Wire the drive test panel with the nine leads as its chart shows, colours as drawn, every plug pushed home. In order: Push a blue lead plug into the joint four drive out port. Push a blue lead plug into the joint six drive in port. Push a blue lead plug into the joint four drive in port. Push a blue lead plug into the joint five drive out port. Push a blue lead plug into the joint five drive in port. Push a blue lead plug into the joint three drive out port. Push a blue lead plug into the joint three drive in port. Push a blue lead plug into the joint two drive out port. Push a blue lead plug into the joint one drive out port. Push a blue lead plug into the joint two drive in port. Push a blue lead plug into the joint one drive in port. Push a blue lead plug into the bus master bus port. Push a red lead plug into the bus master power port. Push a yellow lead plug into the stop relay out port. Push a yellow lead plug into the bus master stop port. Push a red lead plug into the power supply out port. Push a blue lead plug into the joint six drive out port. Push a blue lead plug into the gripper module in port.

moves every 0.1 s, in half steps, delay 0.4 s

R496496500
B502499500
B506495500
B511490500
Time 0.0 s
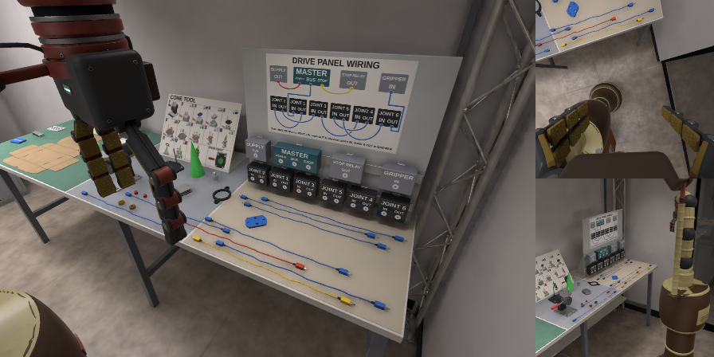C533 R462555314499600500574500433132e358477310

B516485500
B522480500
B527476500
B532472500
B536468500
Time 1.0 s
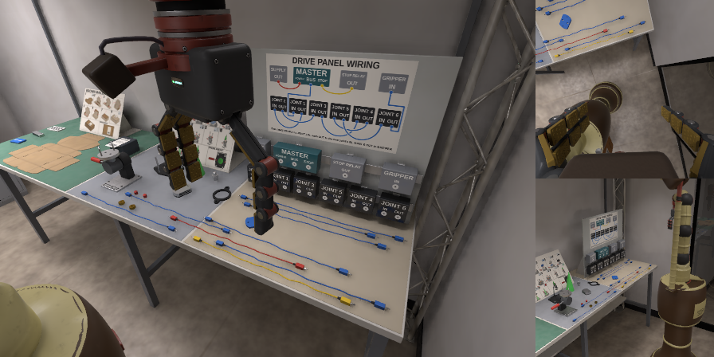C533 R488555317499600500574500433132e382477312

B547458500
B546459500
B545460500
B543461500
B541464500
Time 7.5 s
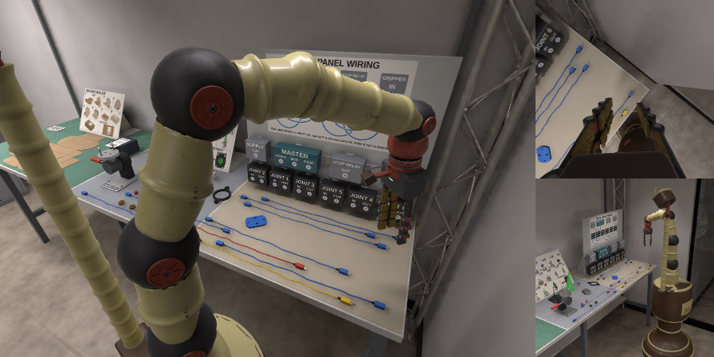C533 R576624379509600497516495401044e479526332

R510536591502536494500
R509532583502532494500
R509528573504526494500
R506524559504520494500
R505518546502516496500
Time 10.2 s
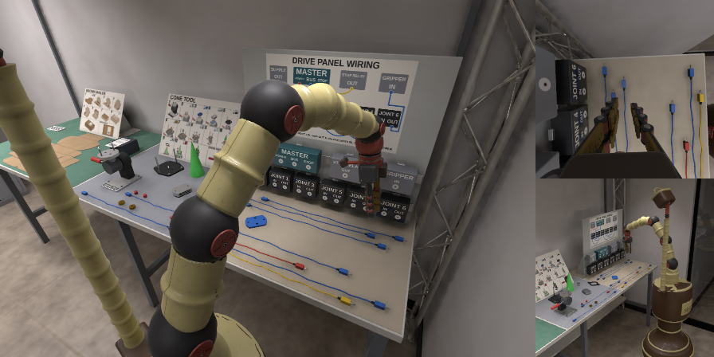C533 R583650428517598491453500412024e502543365

R503538508
R502530502
R500520498
R500508498
hold
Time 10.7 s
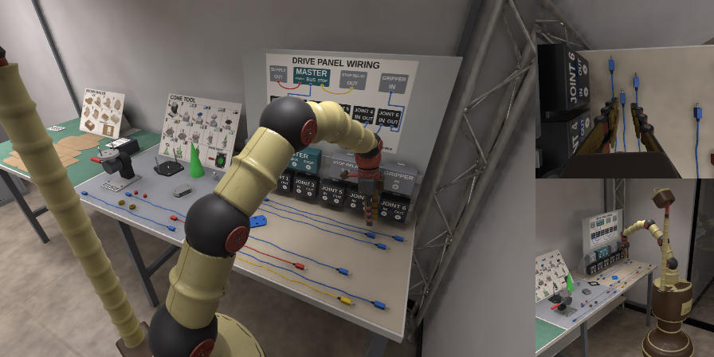C533 R587666436517598490453499412024e509552374

hold
hold
R498510498
R500524498
R500534498
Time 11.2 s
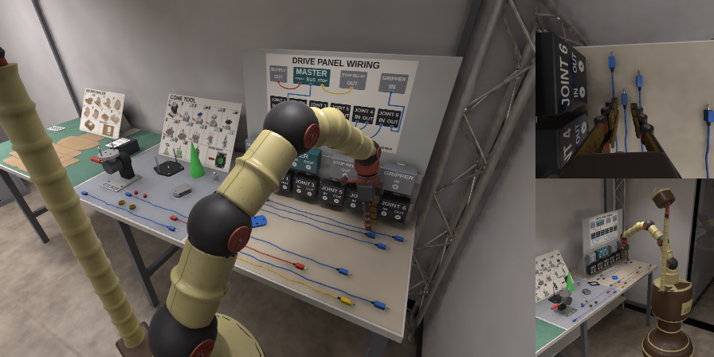C533 R587672436517598491453500412024e510555375

R500534498
R498530498
R498520498
R500508498
hold
hold
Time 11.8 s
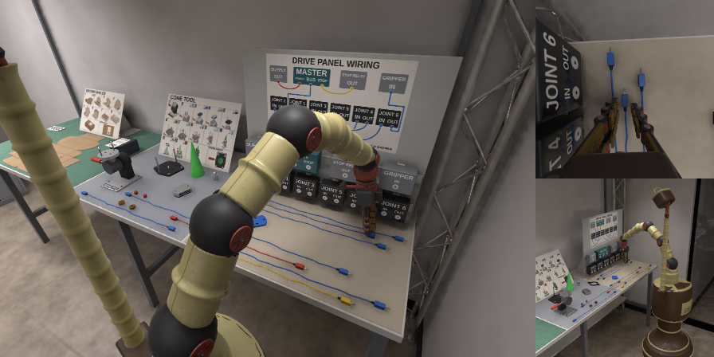C533 R587678436517598491453500412024e512557377

R498496498500500502476
hold
R500496498
hold
hold
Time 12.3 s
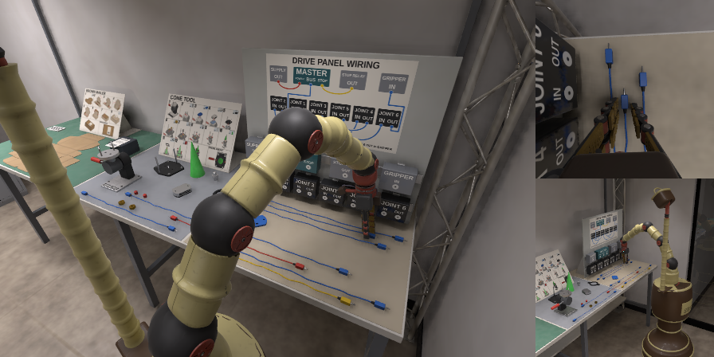C533 R587682436517598491453500411024e512559378

hold
hold
hold
hold
hold
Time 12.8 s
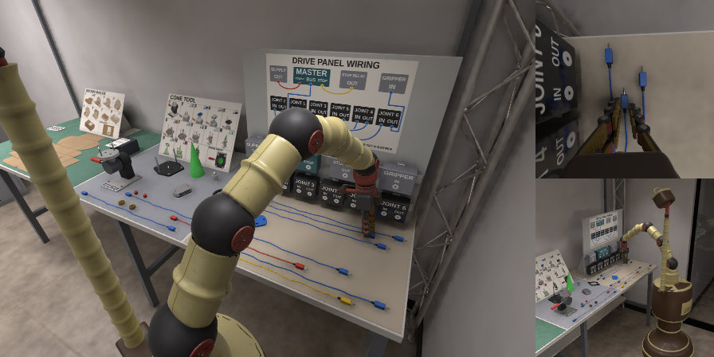C533 R587681436516598491453499412014e513559378

hold
hold
R500490498
R500482498
R498478498
R498480498
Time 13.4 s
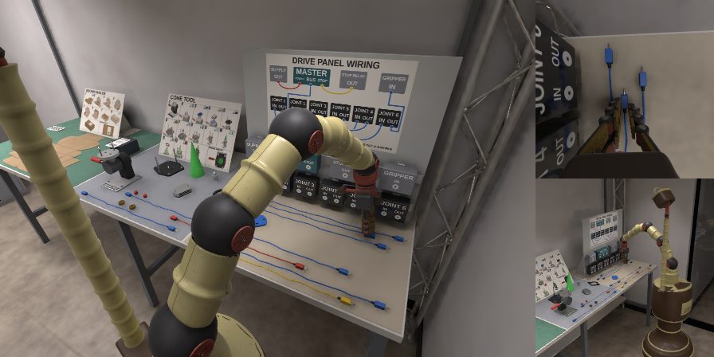C533 R587681436516598491453499412013e513559378

R498480498
R498480498500496500500
R498480498500486500500
R496482496500476500500
R496480496500462500500
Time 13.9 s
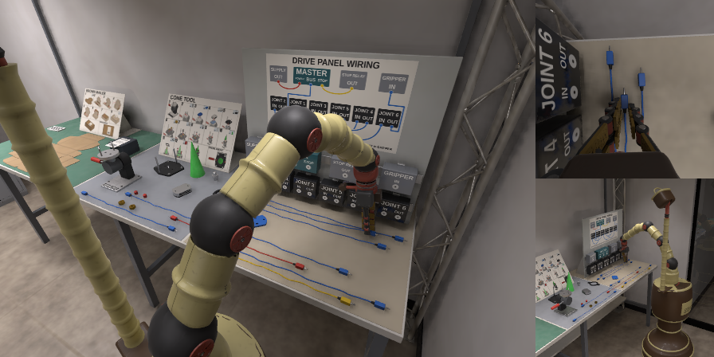C533 R587678436516598491453499411013e512558377

R494480498502452500500
R494480498502448500500
R494482496500446500500
R494482498500446500500
R494482498500446500500
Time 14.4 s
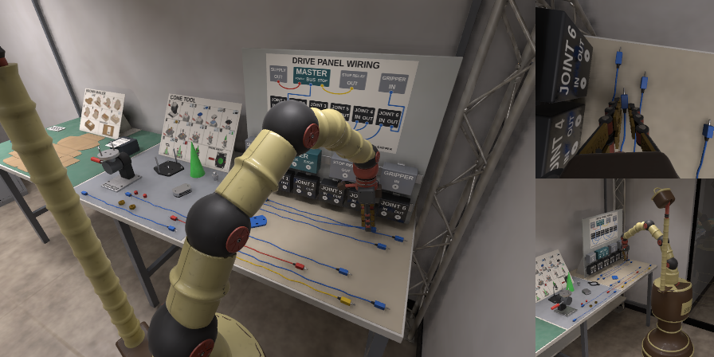C533 R587673436518598495475499403013e510554374

R492480497500446500500
R490482497500444500500
R490482497500444500500
R490484495500444500500
R490484497500446500500
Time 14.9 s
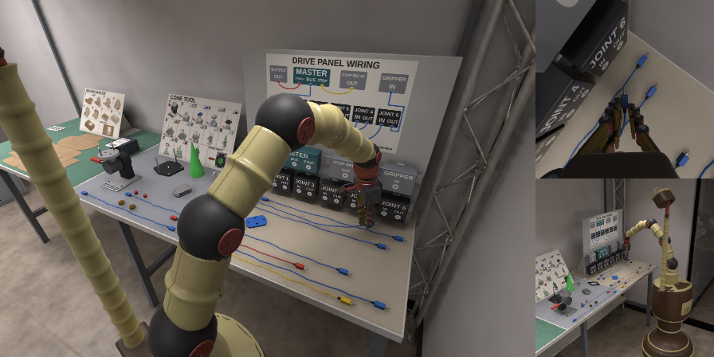C533 R585669436518598504524500403013e507549369

R490482499500446500500
R490484501500448500500
R490486503500454500500
R493492508500466500500
R499500512500478500500
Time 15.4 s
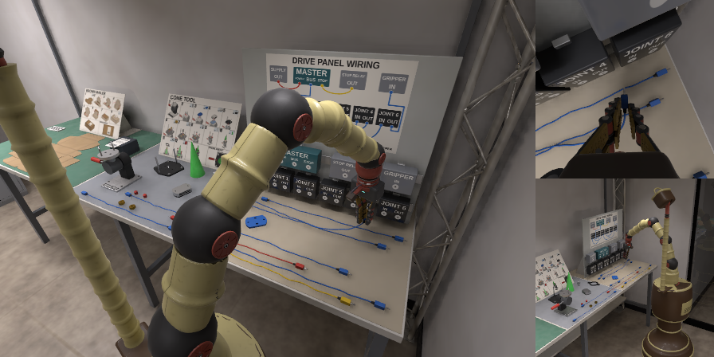C533 R582666436514598513569500427013e505546365

R503506512
R503508512502496500500
R503506510
R503506508
R505506508
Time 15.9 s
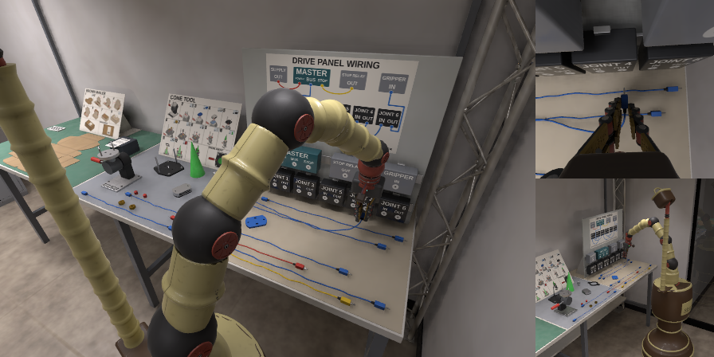C533 R581665438509598516588500453013e505546365

R505506508
R502502504
hold
hold
hold
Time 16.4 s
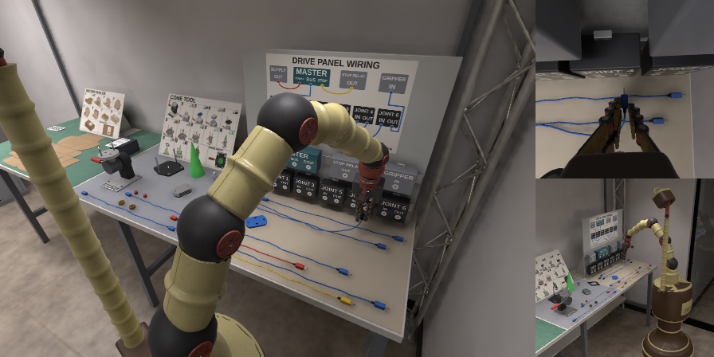C533 R582667442509598517589500454013e508549367

R502496500
R506496506
R509496515
R511498521
R511498521
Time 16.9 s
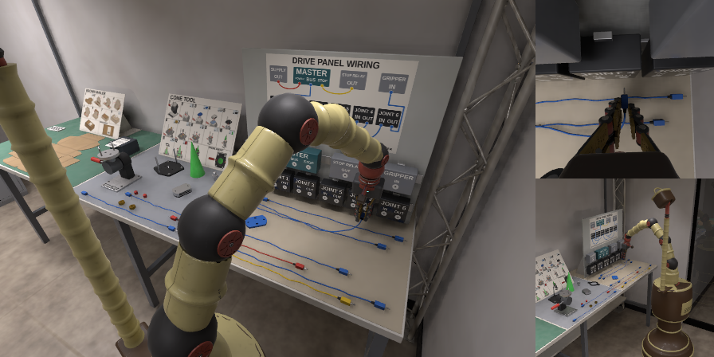C533 R583668442509598517589500454013e508549367

R509496517
R509494515502500498500
R513492521
R514494525504500496500
R515492523
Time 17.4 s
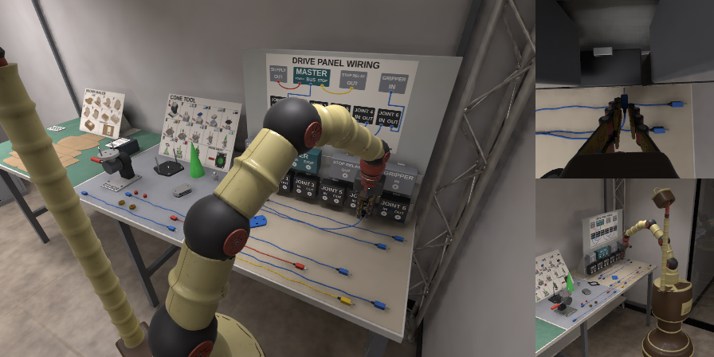C533 R585668447508598517589500454013e510552370

R511492519
hold
R504494504
R500496496504502498500
R498496494502502498500
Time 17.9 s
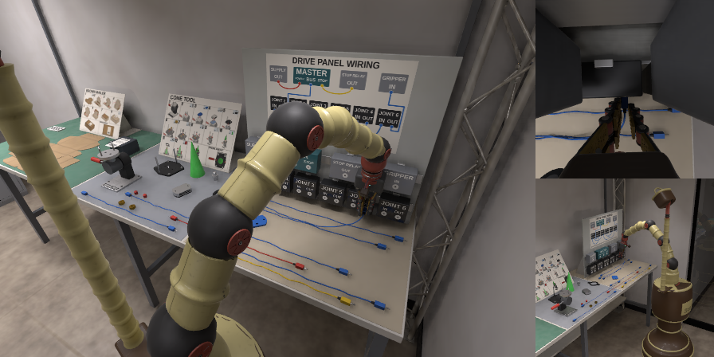C533 R587668450508598516589500454013e512554373

hold
hold
R498496496500500500511
hold
hold
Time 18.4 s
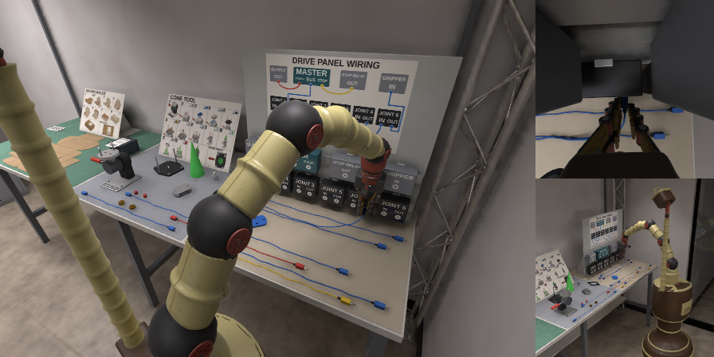C533 R587668450509598517589500453013e511554372

hold
hold
hold
R498496496
R495484490
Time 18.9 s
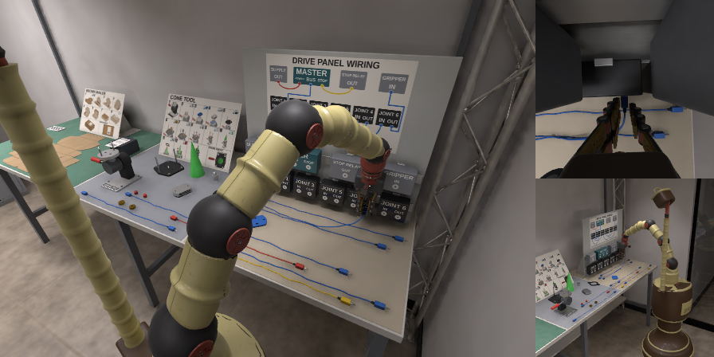C533 R587668449509598517588500453022e511553372

R489472479
R486466467
R483468457
R483478449500502500500
R483486447500504500500
R484494445500514502500
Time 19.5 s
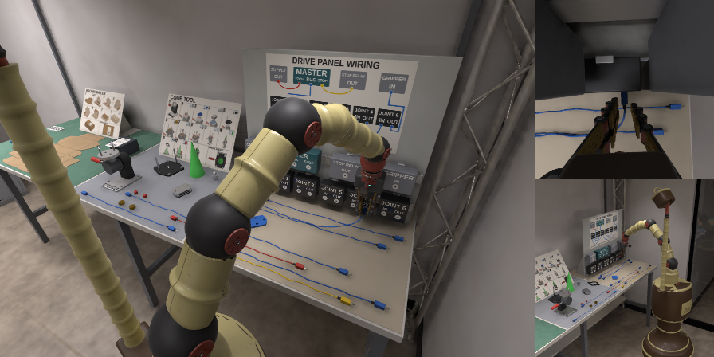C533 R585665447509598517588500453024e509551370

R486498445500524502500
R488500443502538502500
R492502443502550500500
R500502442500556500500
R508502444500556502500
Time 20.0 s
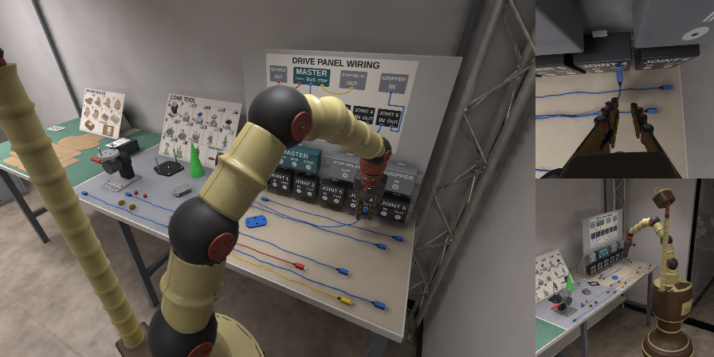C533 R581661435510598517586500449024e504544361

R521502449502558502500
R533504456502558502500
R542504469502558500500
R549504483502558500500
R552504499502556500500
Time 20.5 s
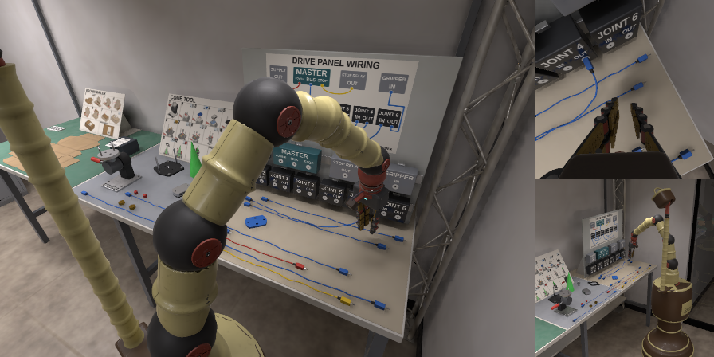C533 R580662420516598513556502417024e499539355

R551502513500556500500
R544502525500558500500
R540502533502556500500
R536504536502550500500
R536502538502540498500
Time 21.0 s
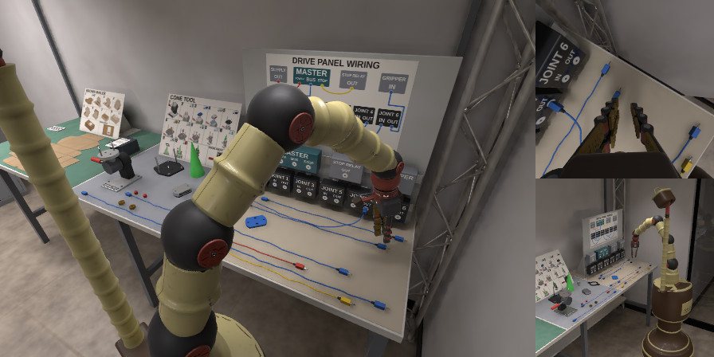C533 R592664414520598505506504400024e505543356

R535506540502526498500
R532512538502514500500
R528520534
R520528525
R511528515
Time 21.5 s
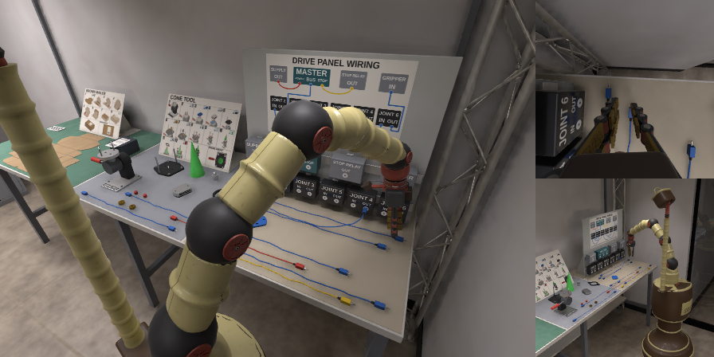C533 R604665423519598496459504409024e515553366

R504520504
R498510500
hold
hold
hold
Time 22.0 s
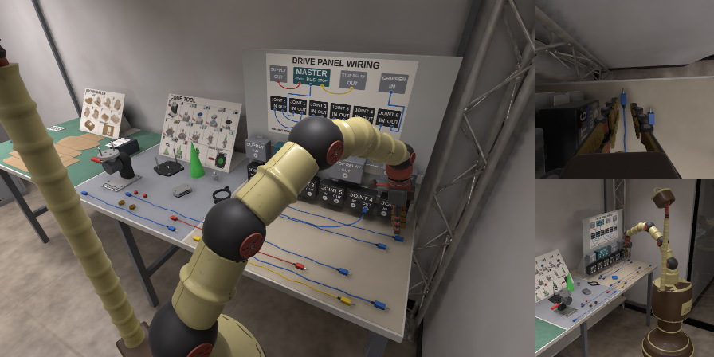C533 R611672431518598495454504411024e522562373

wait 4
R498508500
R498520500
R500528500
R500526500500502498500
R500520500
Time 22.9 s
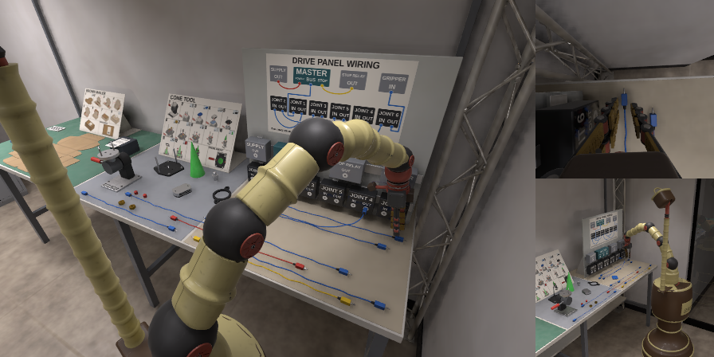C533 R610674431519598496454505411024e522563373

R498514500
hold
R498500498
R500498498500500500476
hold
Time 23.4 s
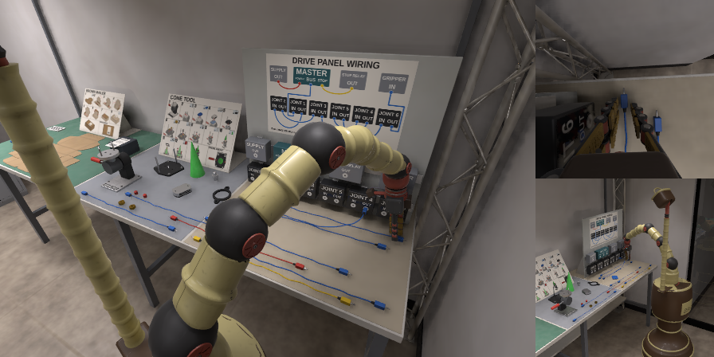C533 R611681431519598495453505412024e523566375

hold
hold
hold
hold
hold
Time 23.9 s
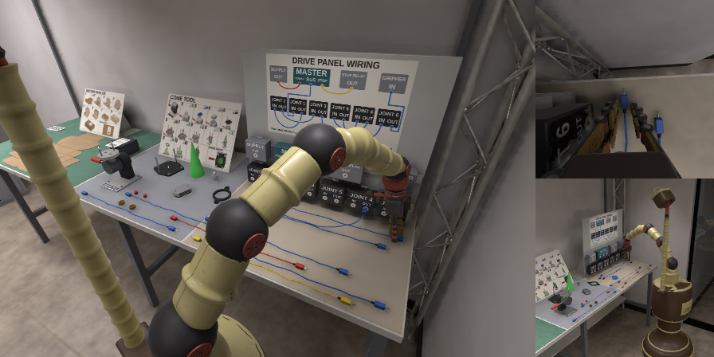C533 R611682431519598495453505412024e524566375

R498496500
hold
hold
R498496498
hold
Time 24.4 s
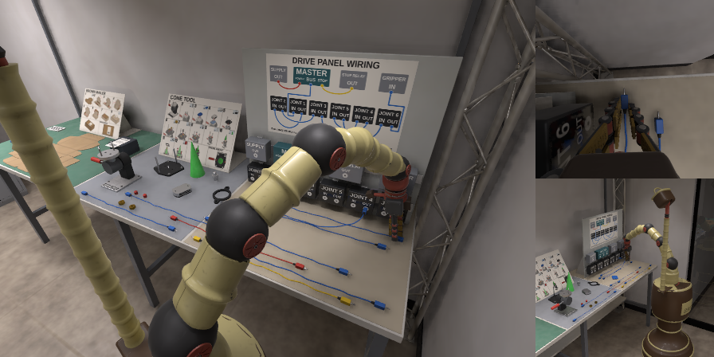C533 R611682431519598495453505412013e524566375

hold
R498488498
R498478498
R498472498
R496472498500498500500
R494474498500490500500
R492474497500480500500
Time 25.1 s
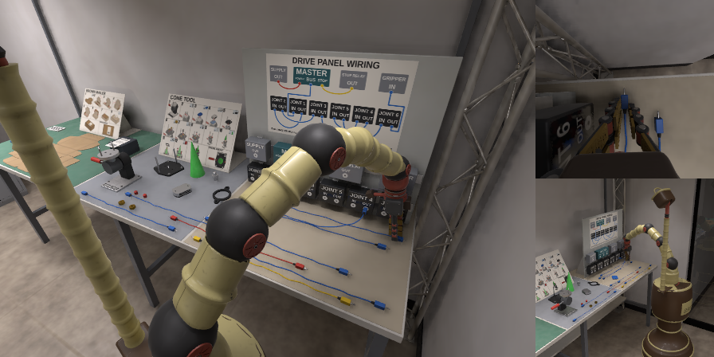C533 R611681432519598495453505412013e524566375

R488476497500466500500
R486478497498454500500
R486478497498448500500
R486478497498444500500
R484480497498442500500
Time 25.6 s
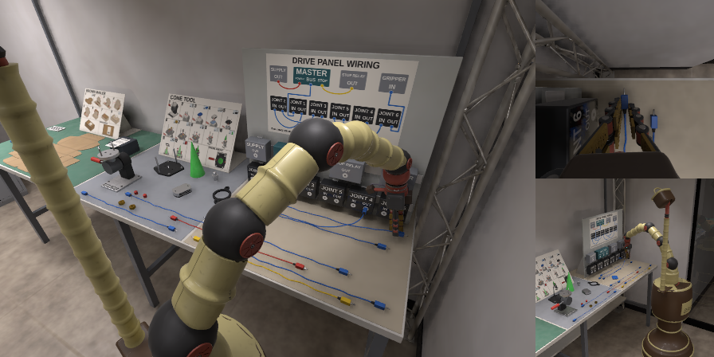C533 R610675431520598497460505408013e522562373

R482482497498442500500
R480482495498442500500
R480482495498442500500
R480484495498442500500
R480484497498440500500
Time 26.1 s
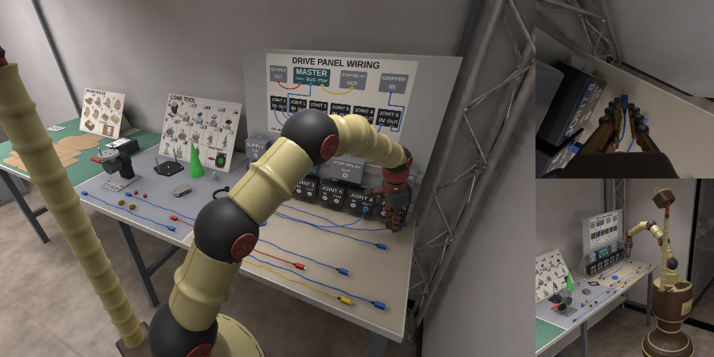C533 R606670431520598505507504400013e518556369

R480484497498440500500
R480484499498442500500
R480486501498448498500
R480488505498456498500
R483494509498470500500
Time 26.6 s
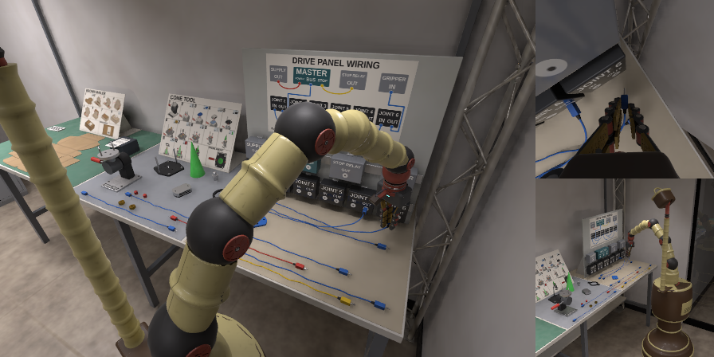C533 R601667430515598513558502418013e515552364

R491502513500482500500
R499510516500492500500
R503512514
R505510512
R505508510
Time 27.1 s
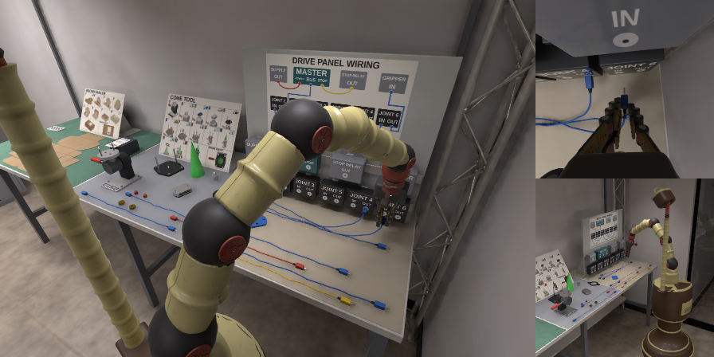C533 R597664431510598517587500450013e513550363

hold
R500498502
hold
hold
R502496500500496500500
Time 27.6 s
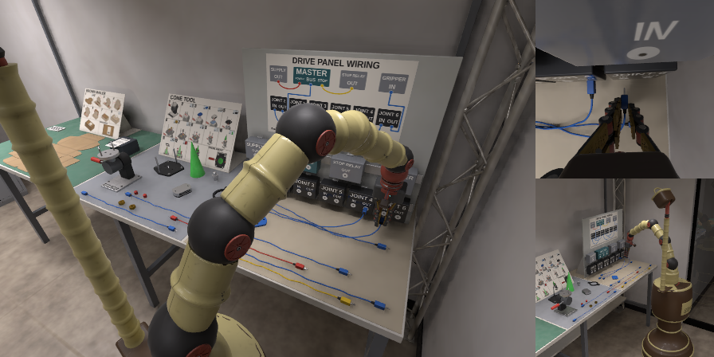C533 R598668435509598517588500453013e516554366

R506494504500494500500
R507496510
R507498514500498500500
R507498514
R507494514
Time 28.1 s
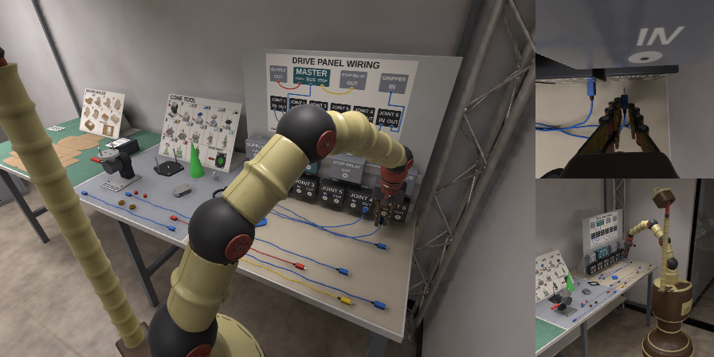C533 R598668436509598517589500454013e516554366

R507494516
R509494519502500498500
R513494523504500496500
R512492525506500496500
hold
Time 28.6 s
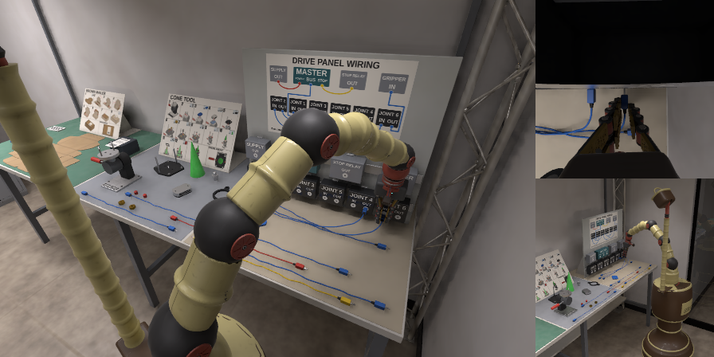C533 R600668440508598517590500456013e518557369

hold
R502494506504502496500
R498496496502502498500
R496496496
R496496496
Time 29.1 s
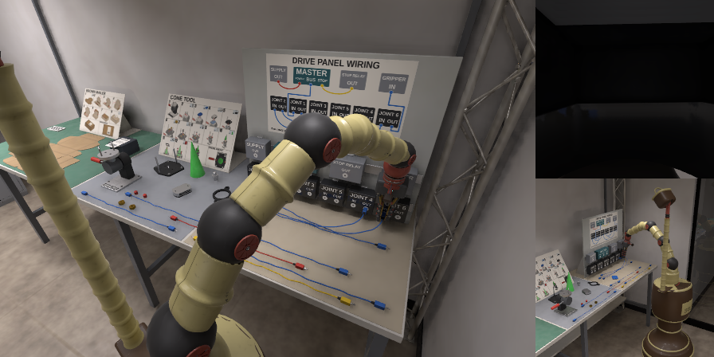C533 R601668442508598517590500456013e520559371

hold
hold
R496494496500500500511
hold
hold
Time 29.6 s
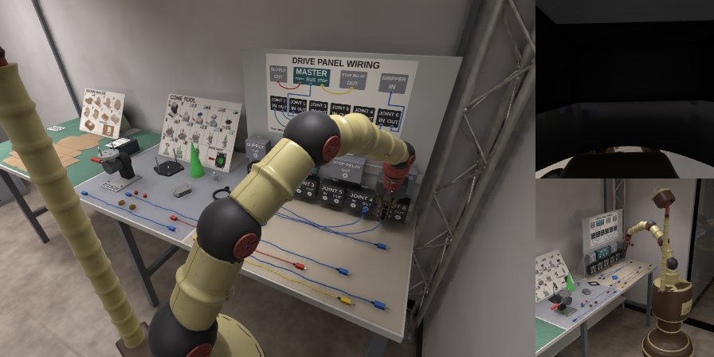C533 R601668442509598517590500455013e519558370

hold
hold
hold
hold
R500498500
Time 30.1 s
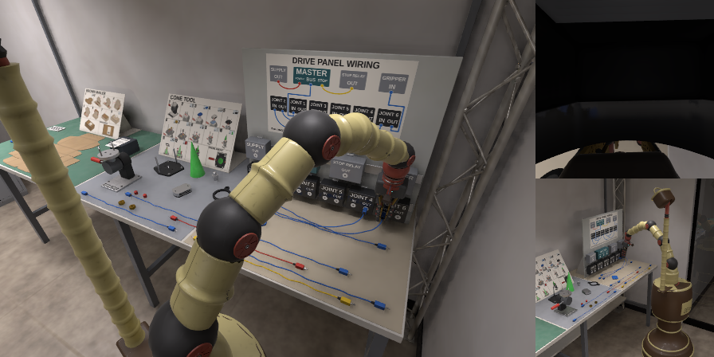C533 R601668442509598517589500455016e519558370

R498494496
R495488492
R493482488
R493480488
R493482486
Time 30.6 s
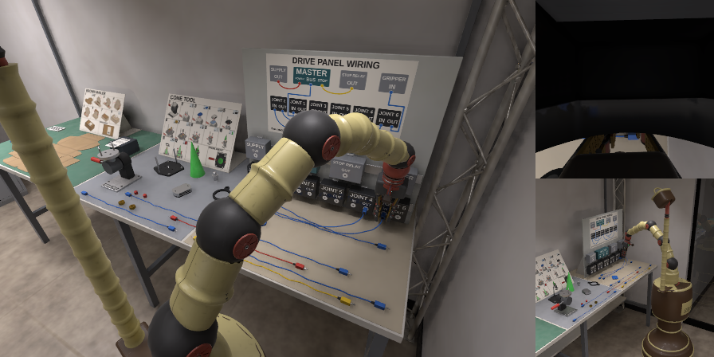C533 R601668442508598517590500455024e519558370

R493484486500502500500
R493484486500510500500
R491484483500520500500
R489488481500532500500
R489490481500544500500
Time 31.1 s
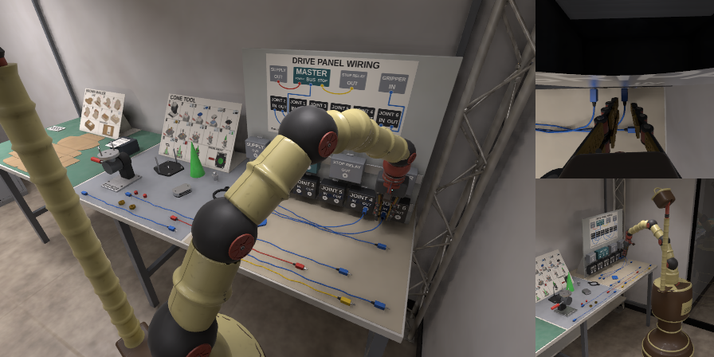C533 R600664439509598517589500455024e517555367

R489494481498552502500
R489498481500554502500
R489500481500554500500
R489500479500556500500
R491500481500556500500
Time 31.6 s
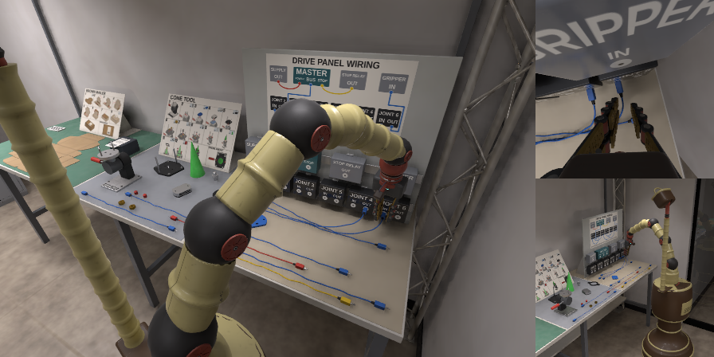C533 R598662434513598514574500432024e513551365

R491504481500556500500
R491506481500554500500
R491506481500554500500
R489506481500556500500
R491508483500556500500
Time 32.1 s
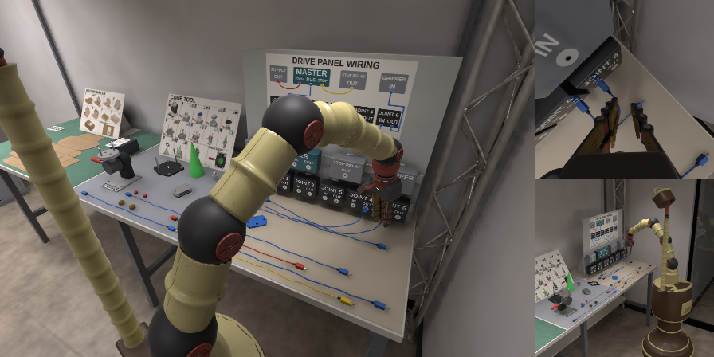C533 R595663430518598506531500405024e510549364

R491510485500554500500
R493512486500550502500
R495512488500540500500
R495514488500528500500
R495516492500516500500
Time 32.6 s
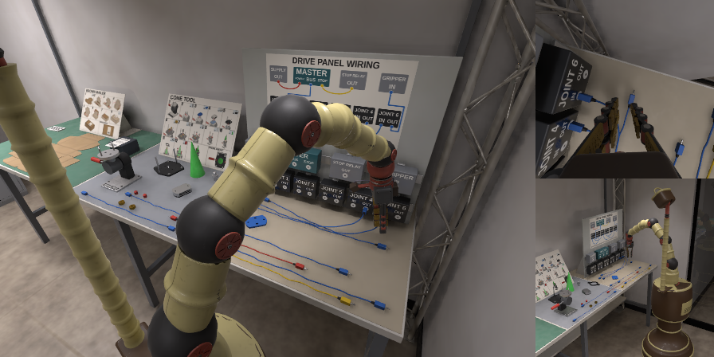C533 R593665425519598496480500402024e509549366

R496516494
R498516496500502500500
R498516496
R498512498
hold
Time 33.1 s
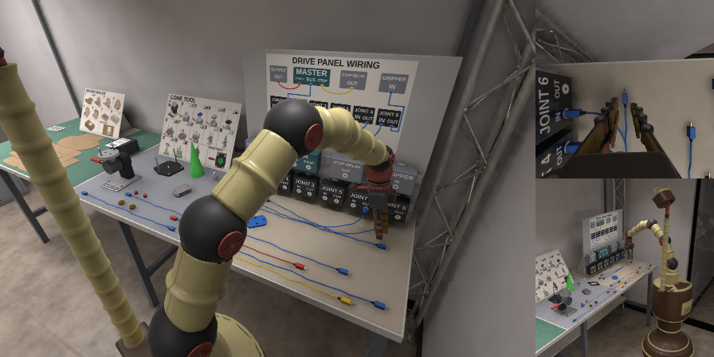C533 R592670423517598491454500411024e510551368

hold
hold
hold
R500508498
R502520498
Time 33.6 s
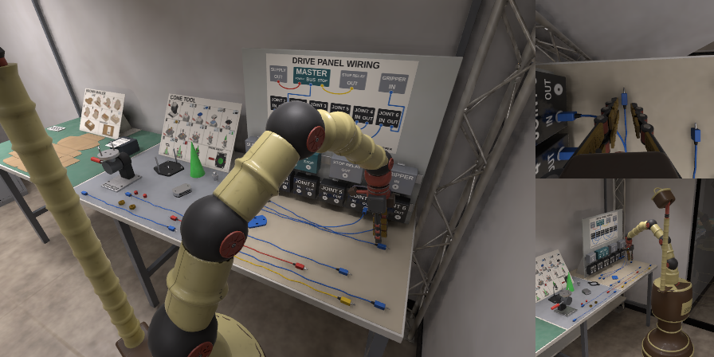C533 R592673423517598491453500412024e511553369

R502528498
R500526498
R498522498
R498516498
Re515506513
R498500498
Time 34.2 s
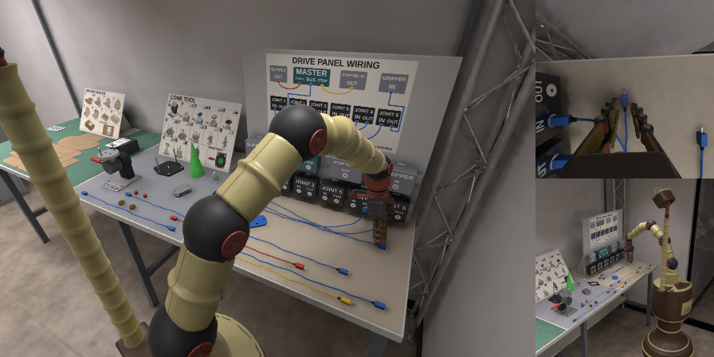C533 R592678423517598491453500412024e513555370

hold
R498498498500500500476
hold
R500496498
hold
